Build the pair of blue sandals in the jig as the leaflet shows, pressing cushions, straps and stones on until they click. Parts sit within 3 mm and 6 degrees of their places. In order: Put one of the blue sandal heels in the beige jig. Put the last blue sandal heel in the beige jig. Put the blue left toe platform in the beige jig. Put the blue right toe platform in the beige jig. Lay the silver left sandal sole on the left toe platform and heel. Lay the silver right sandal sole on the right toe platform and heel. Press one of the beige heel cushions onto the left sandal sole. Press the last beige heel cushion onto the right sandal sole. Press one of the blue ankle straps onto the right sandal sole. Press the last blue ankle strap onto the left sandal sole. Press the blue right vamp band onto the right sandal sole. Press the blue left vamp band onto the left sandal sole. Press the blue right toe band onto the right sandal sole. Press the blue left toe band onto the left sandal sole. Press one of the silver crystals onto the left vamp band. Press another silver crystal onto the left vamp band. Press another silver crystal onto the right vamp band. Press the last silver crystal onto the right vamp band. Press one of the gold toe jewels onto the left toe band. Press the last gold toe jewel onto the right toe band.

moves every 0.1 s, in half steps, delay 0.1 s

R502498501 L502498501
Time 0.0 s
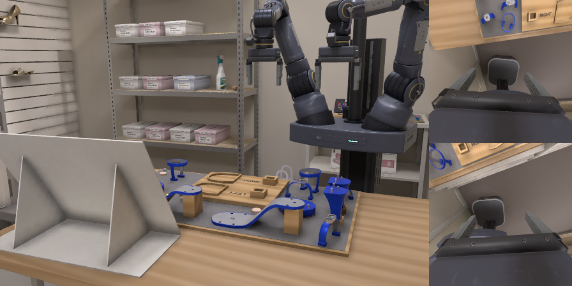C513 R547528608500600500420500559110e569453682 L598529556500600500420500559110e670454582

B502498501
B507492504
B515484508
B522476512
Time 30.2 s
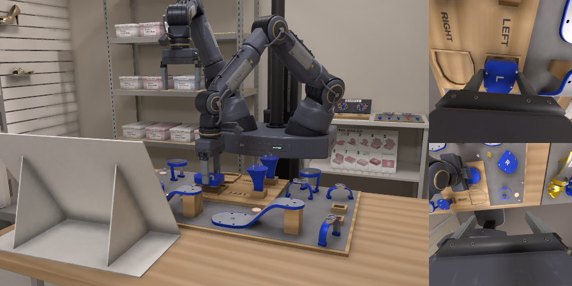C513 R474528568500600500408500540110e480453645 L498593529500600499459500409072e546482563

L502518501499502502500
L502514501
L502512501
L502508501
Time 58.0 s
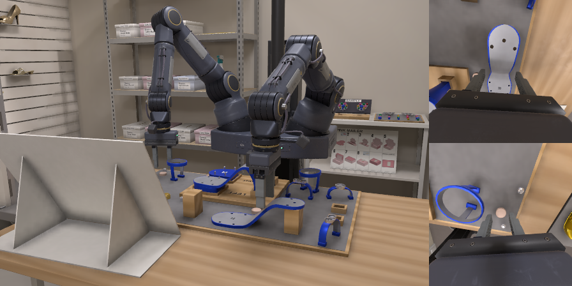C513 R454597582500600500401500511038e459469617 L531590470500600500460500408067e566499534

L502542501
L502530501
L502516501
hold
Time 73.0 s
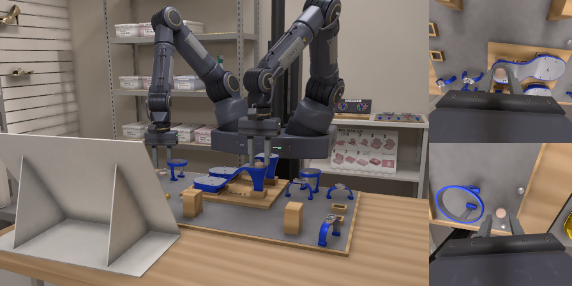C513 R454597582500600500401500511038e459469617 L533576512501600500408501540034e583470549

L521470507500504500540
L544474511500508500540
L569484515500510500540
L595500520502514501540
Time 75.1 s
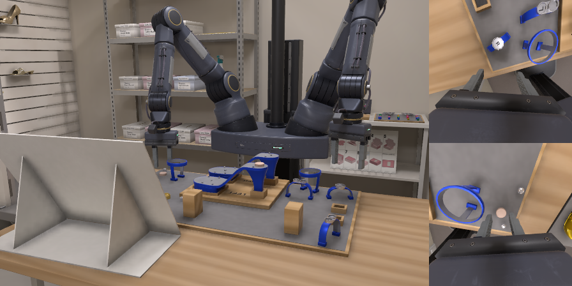C513 R454597582500600500401500511038e459469617 L600583527500600500431500572074e622459564

R498522504498500499500
R498526504
R499522502
R502514501
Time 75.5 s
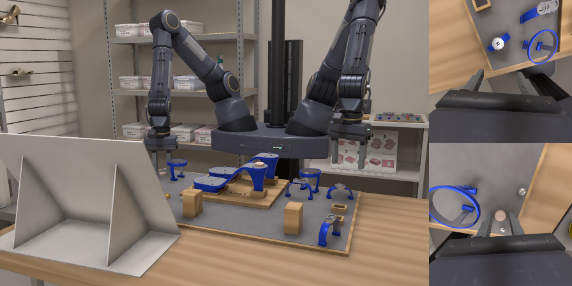C513 R453602582500600500401500511038e458472615 L600583527500600500431500572074e622459564

hold
hold
hold
R501498503500500500481
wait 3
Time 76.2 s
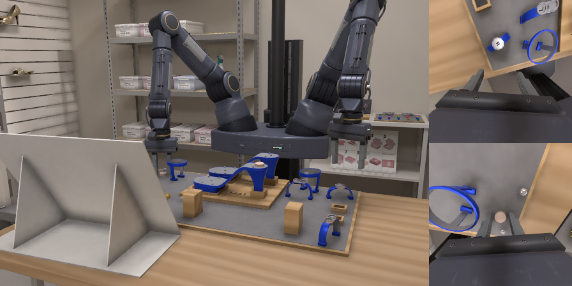C513 R453604582500600500401500511038e457473613 L600583527500600500431500572074e622459564

hold
R500500500
hold
hold
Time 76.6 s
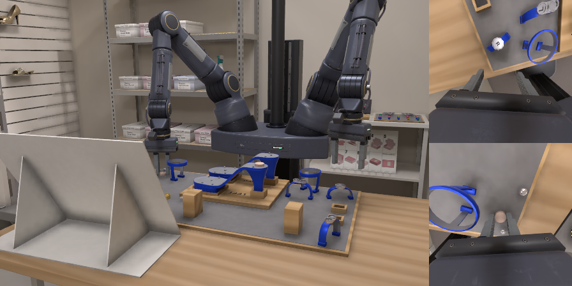C513 R453604582500600500401500511026e457473613 L600583527500600500431500572074e622459564

R501492503500500500490
R501480503
R504458500
R508436497
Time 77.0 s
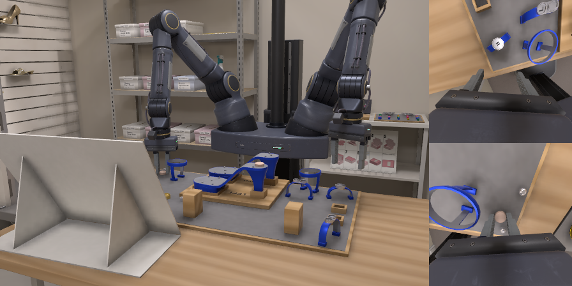C513 R453602582500600500401500511026e458472615 L600583527500600500431500572074e622459564

R520418492500502500500
R537414485500504500500
R562426476500506500500
R583444466500508500500
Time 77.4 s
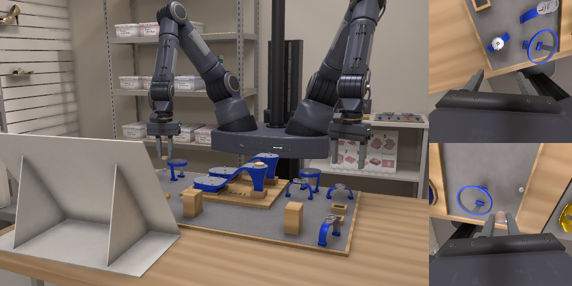C513 R458586580500600499401500513026e465463624 L600583527500600500431500572074e622459564

R601464458500508500500
R612476452501510498500
R618482451501510498500e528500454
R618482451498512499500
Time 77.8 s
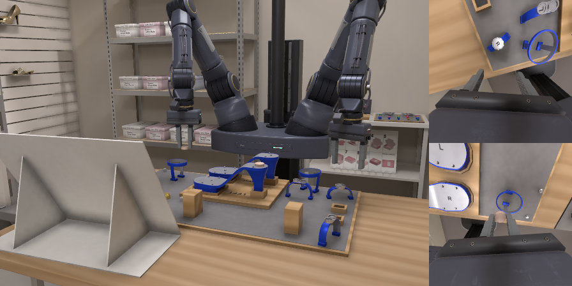C513 R478577571500600500402500519026e473459622 L600583527500600500431500572074e622459564

R621482450498512499500
R619482449498510499500
R619482449501510498500
R618482451501512498500
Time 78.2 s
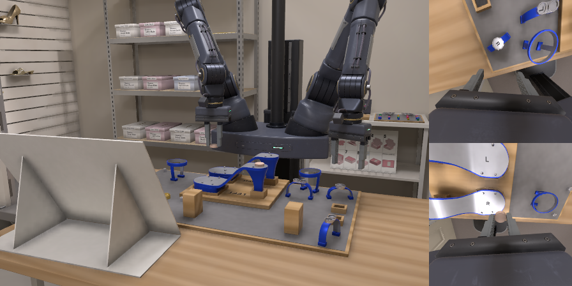C513 R503573560500600499404500527026e482459611 L600583527500600500431500572074e622459564

R617482452498512499500
R618482451498510499500
R607486454498510499500
R595492459498510499500
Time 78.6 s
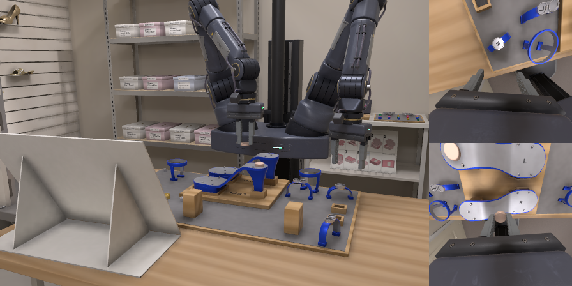C513 R528570548500600500406500535026e495461599 L600583527500600500431500572074e622459564

R574502471
R549510480501504498500
R522512491
R505510498
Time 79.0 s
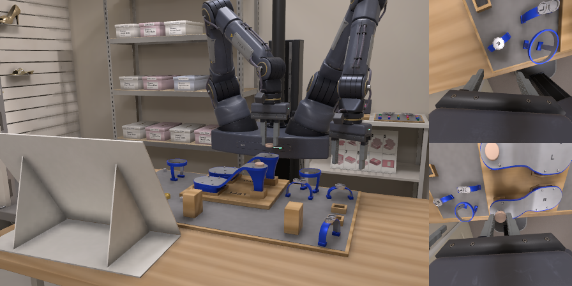C513 R545570541500600500408500540026e506465591 L600584527500600500431500572074e622459564

R499506502
hold
hold
hold
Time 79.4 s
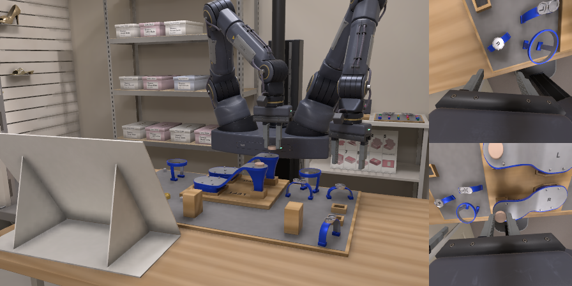C513 R546572541501600500408500540026e507466590 L600584527500600500431500572074e622459564

hold
hold
R496498503
hold
hold
R498500504
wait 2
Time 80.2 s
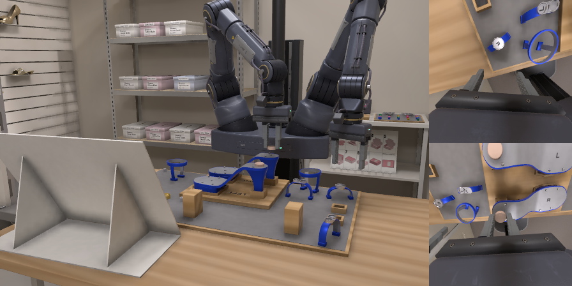C513 R545572541501600500408500540026e506466590 L600584527500600500431500572074e622459564

R498502504
R498508504497500501500
R498514504
R498518504
R496518503
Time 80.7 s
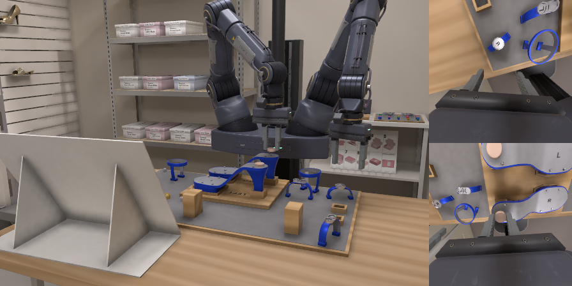C513 R545574541500600499408500540026e507466590 L600584527500600500431500572074e622459564

R496514503
R499510502
R499510502e496508491
R499508502
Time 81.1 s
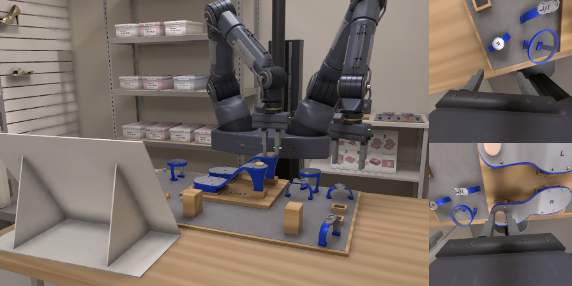C513 R545577541500600499408501540026e507467588 L600583527500600500431500572074e622459564

hold
R498508504
hold
R498504504
R498502504
R498500504
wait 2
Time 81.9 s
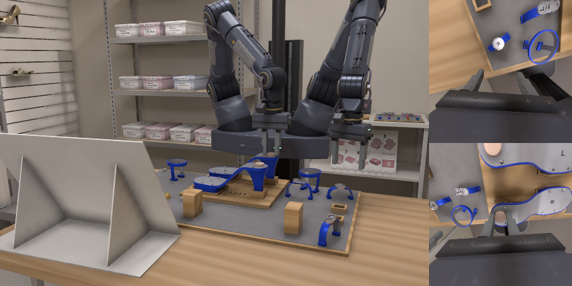C513 R545577541500600499408501540026e507468588 L600584527500600500431500572074e622459564

R499500502500500500515
R499500502500500500508
hold
hold
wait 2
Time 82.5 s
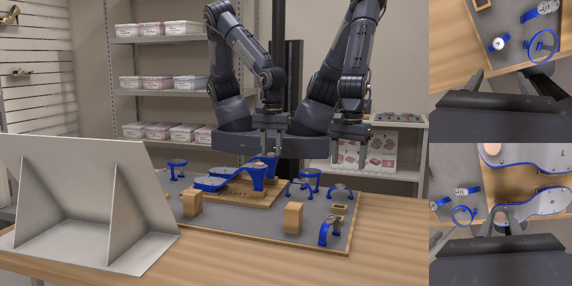C513 R545577541500600499408501540034e507468588 L600584527500600500431500572074e622459564

R501494503
R500488504
R498478504
R496464503
R487458507500494500540
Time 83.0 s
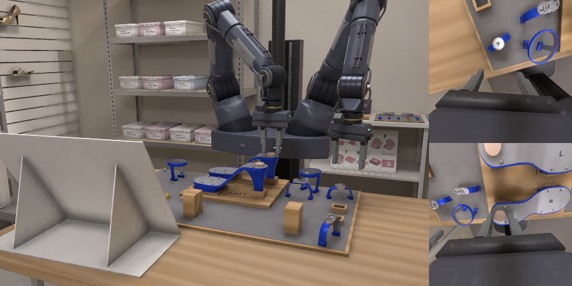C513 R545575541500600499408501540034e506467589 L600584527500600500431500572074e622459564

R470460514500484500540
R444474521500470500540
R419492530500456500540
R402506537502448501533
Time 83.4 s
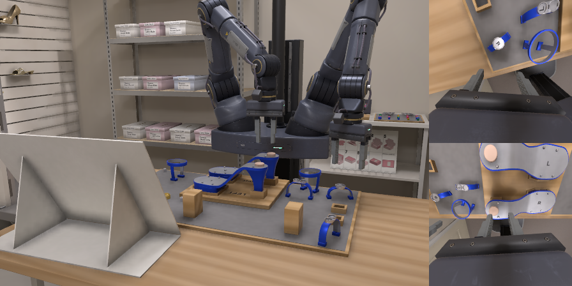C513 R539567543500600499404501529042e500463595 L600584527500600500431499572074e622459564

R393514541501442503500
R388518543500438500500
R385520544500438500500
R386520542502438501500
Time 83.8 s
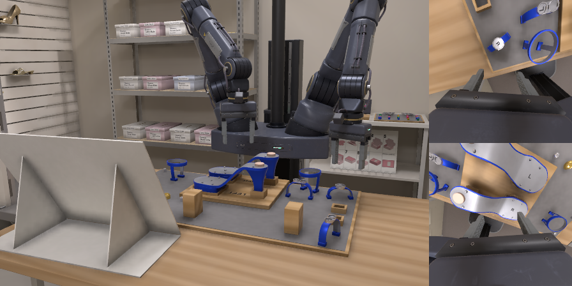C513 R517570551500600499401500487075e484462604 L600584527500600501431499572074e622459564

R386520542501436503500
R386520542499436502500
R389518541500438500500
R394520540502442501500
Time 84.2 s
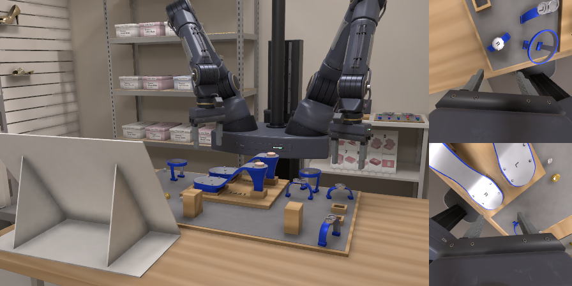C513 R492575560500600499417500444075e471462614 L600583527500600500431499572074e622459564

R405524536501446503500
R424526528499456502500
R448526523500470500500
R470522514500482500500
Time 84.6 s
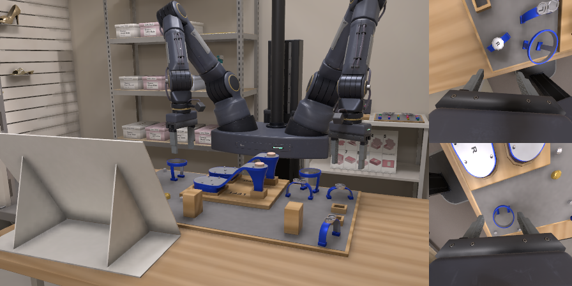C513 R472580568500600500444500417075e463465622 L600583527500600500431500572074e622459564

R488514505
R497508501
hold
hold
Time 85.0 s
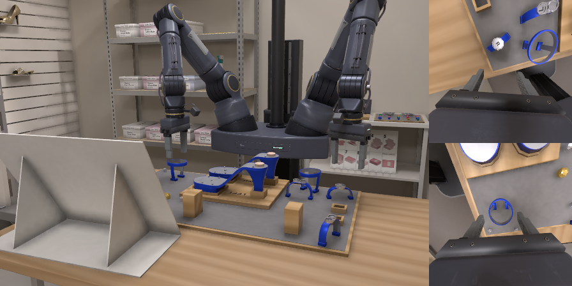C513 R468583569501600500451500413075e460467622 L600583527500600500431500572074e622459564

hold
R501498503
hold
R504498502
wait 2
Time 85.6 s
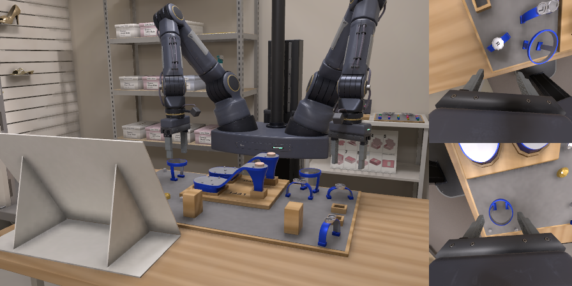C513 R468583569500600500451500413075e460467622 L600583527500600500431500572074e622459564

hold
R499504502e492506498
R499512502e490510493
R497522501e490514484
R498530499e490518477
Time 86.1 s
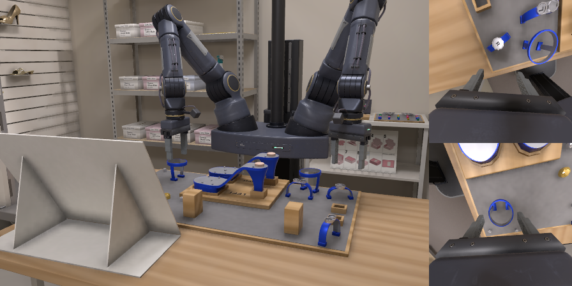C513 R468585569500600500451500413075e459468621 L600583527500600500431500572074e622459564

R499534502e491518475
R499532502e492518476
R501522503e495514484
R499510502499502502500e497508492
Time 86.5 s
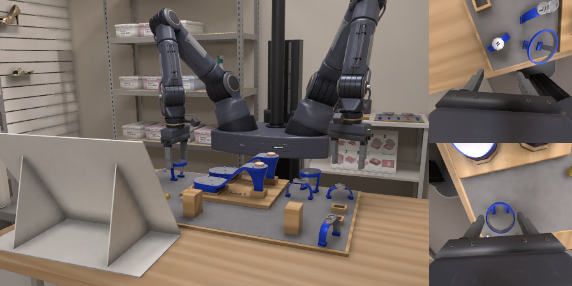C513 R468592569500600500451500413075e457471616 L600583527500600500431500572074e622459564

R501502503
R502500501500500500500
hold
R501498503500500500478
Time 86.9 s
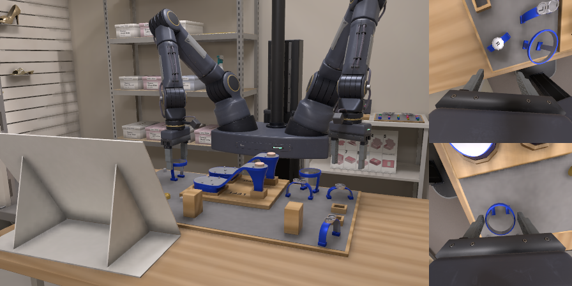C513 R468593569500600500451500413075e457472615 L600583527500600500431500572074e622459564

hold
hold
hold
hold
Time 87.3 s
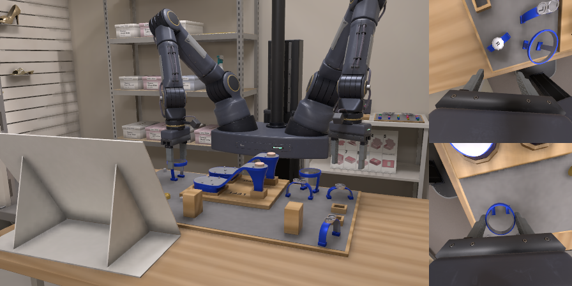C513 R468593569500600500450500413063e457472616 L600583527500600500431500572074e622459564

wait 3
R500492500
R503482499
R515470497
R531458491500498500500
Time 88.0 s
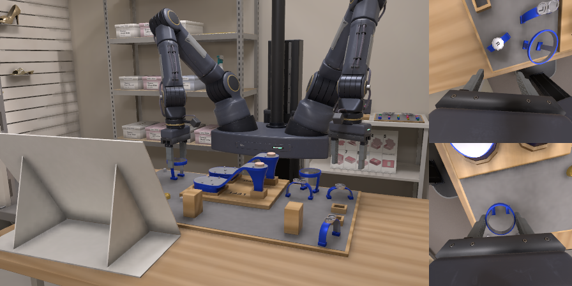C513 R468591569500600500450500413062e458471616 L600583527500600500431500572074e622459564

R557450482
R579450473500496500500
R598452467500496500500
R609454464500496500500
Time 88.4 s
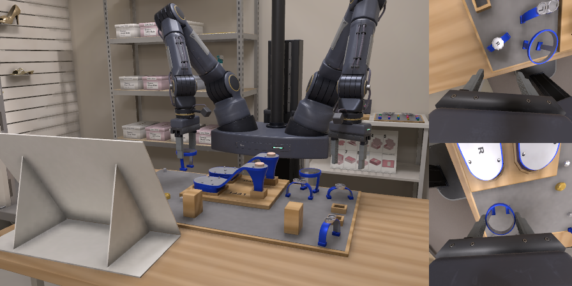C513 R479582565500600500452500412062e463467617 L600583527500600500431500572074e622459564

R614454462501496498500
R614454462501496498500
R611454463500496500500
R612454461500494500500
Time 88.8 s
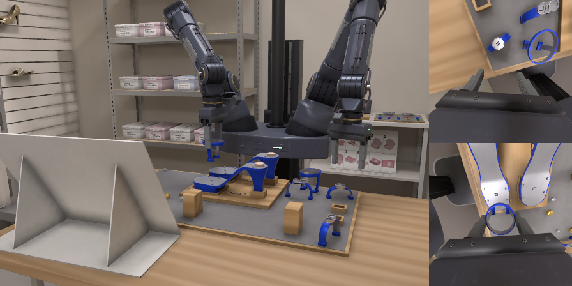C513 R503572556500600501454500411062e472465609 L600583527500600500431500572074e622459564

R614454462
R611456463498496499500
R601464466498496499500
R589472472498496499500
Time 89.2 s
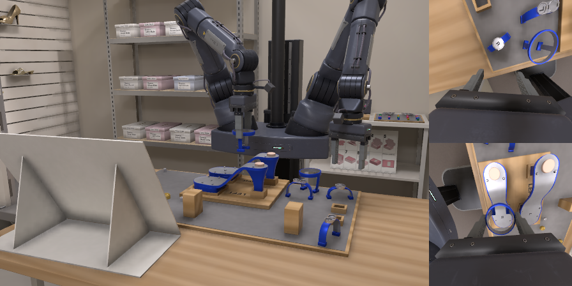C513 R527562548499600500457500410062e483465599 L600583527500600500431500572074e622459564

R567486479
R543498486501498498500
R521506495
R507508499
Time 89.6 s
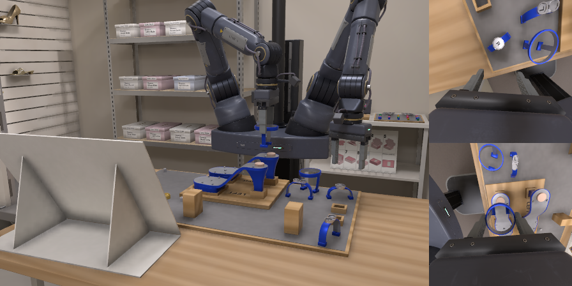C513 R542559542500600501459500409062e492467592 L600584527500600500431500572074e622459564

R499506502498500499500
hold
hold
hold
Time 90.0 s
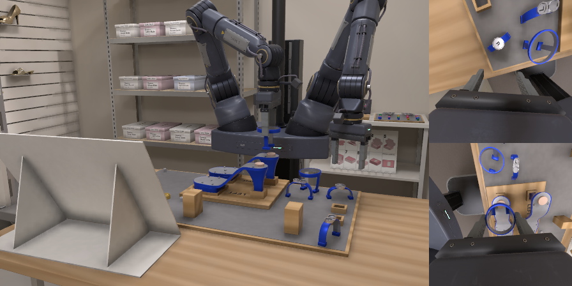C513 R543560542500600500460500409062e492468591 L600584527500600500431500572074e622459564

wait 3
R498500504
hold
hold
R499498502
hold
R499502502e497506494
R499506502499500502500e497506492
R497512501
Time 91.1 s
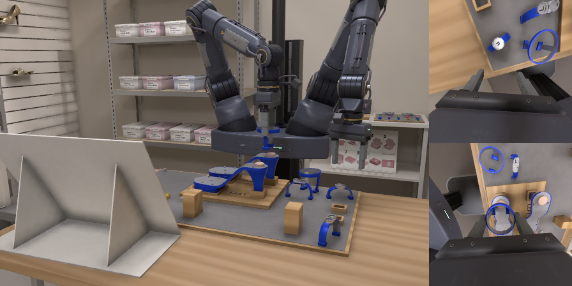C513 R543561542500600500460500409062e492468591 L600583527500600500431500572074e622459564

R497518501
R497520501
R499516502
R499512502
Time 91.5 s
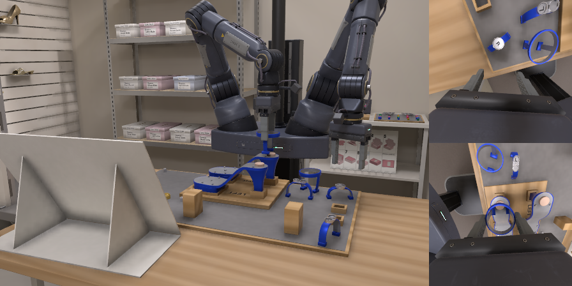C513 R542564542499600500460500409062e492469589 L600584527500600500431500572074e622459564

R499510502
R499510502
R499508502
hold
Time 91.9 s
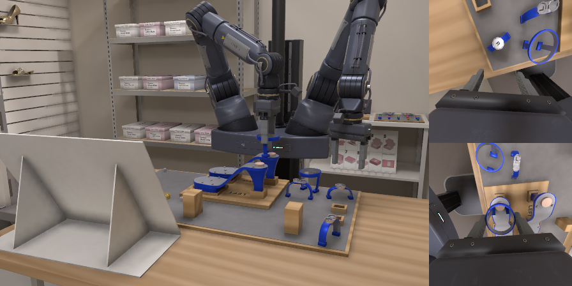C513 R542566542499600500460500408062e492470588 L600583527500600500431500572074e622459564

hold
R499504502
R499502502
R499500502
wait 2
R499500502500500500515
R499500502500500500507
hold
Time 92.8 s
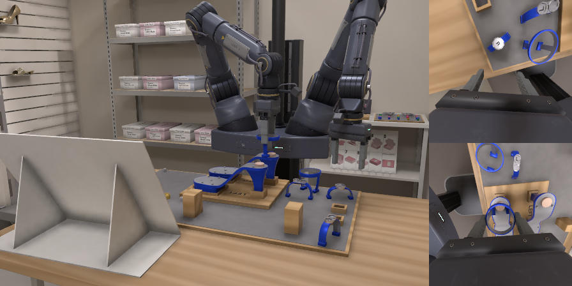C513 R542566542499600501460500408062e492470588 L600583527500600500431500572074e622459564

hold
hold
hold
R499492502
R499486502
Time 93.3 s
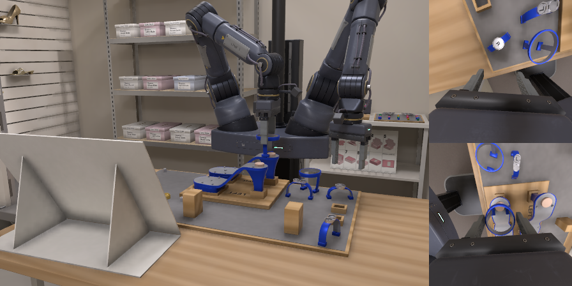C513 R542567542499600500460500409069e492470588 L600583527500600500431500572074e622459564

R498472504
R498456504
R493446501498506499513 L494498503
R480448499500514500500 L481496506
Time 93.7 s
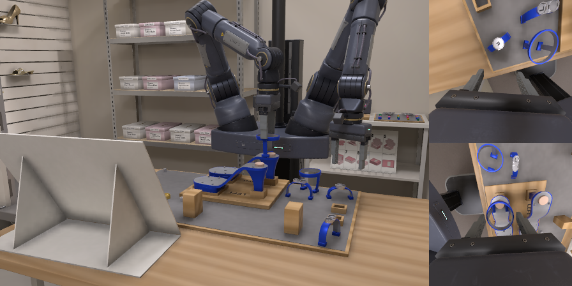C513 R542561542499600500460500409069e491468591 L600583527500600500431500572074e622459564

R457464496500528500500 L460492511
R431484489500544500500 L434488515
R409504484500560500500 L416486519
R395518482500570500500 L408488522
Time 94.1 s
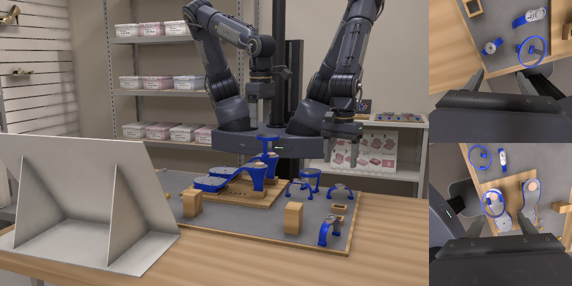C513 R534553540500600500442500418082e488465596 L592582528500600500431500572074e619459564

R387524480499576502500 L417496520
R388526482500576500500 L441506514
R388526481498576499500 L466512509
R390526482497574501500 L487510504
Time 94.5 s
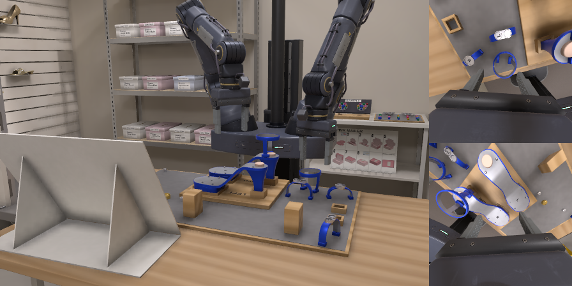C513 R511558536500600501408500460082e482465600 L576582532500600500431500572074e611459561

R387526480499576502500 L496508503
R388526481500574500500 Le505504494
R388526481500574500500
R388526481499576502500
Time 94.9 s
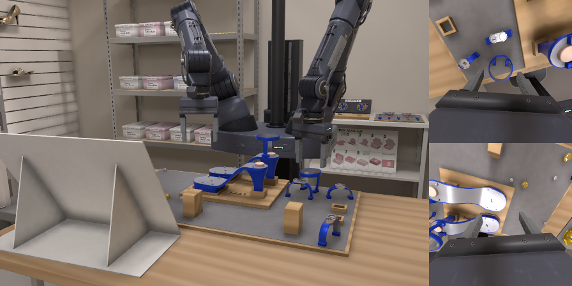C513 R487564531500600500401500515082e477467599 L574584533500600500431500572074e609460559

R390526482499574502500 L501498503
R390526482500574500500e469536477
R388526481500576500500
R391526480497574501500
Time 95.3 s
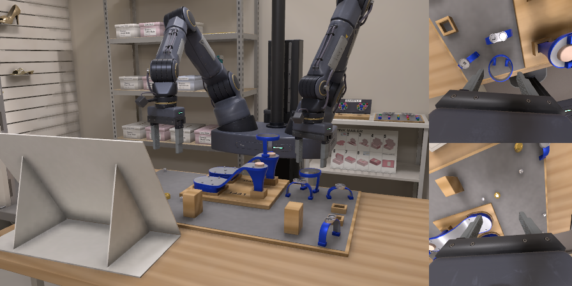C513 R463570527500600501424500566082e471474595 L574583533500600500431500572074e610460559

R388526481499574502500
R388524481499574502500
R391526480499574502500
R392526482499574502500
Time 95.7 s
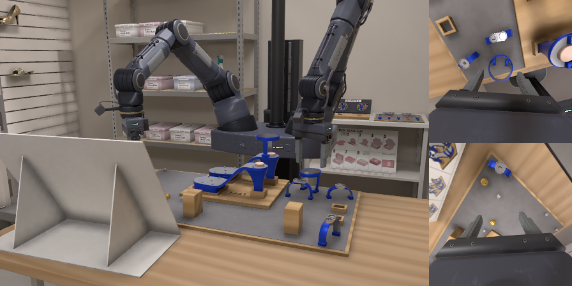C513 R439576523500600501471499596082e466485589 L574583533500600500431500572074e609460559

R405526484498564499500
R420524485498554499500
R445520489499538502500
R471514496499520502500
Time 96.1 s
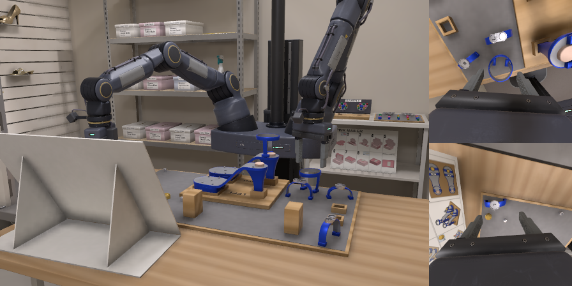C513 R418582519501600500519499598082e459503582 L574583533500600500431500572074e609460559

R489506499499508502500
R497502501
hold
hold
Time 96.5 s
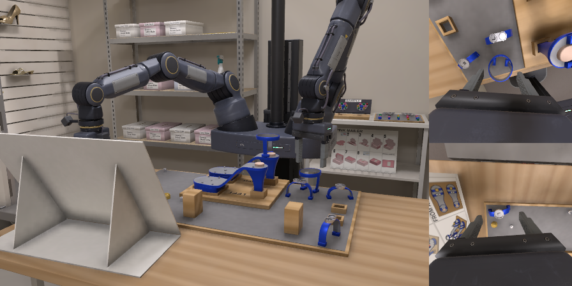C513 R414584518500600500529500596082e458509581 L574583533500600500431500572074e609460559

hold
hold
hold
R504496500
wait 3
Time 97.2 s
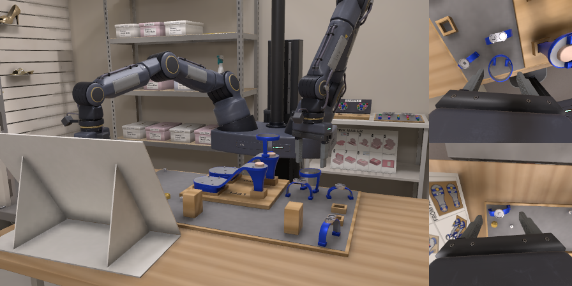C513 R414584518500600500529500596082e458508581 L574583533500600500431500572074e609460559

L502504501
L500510500
L500522500
L500530500497500501500
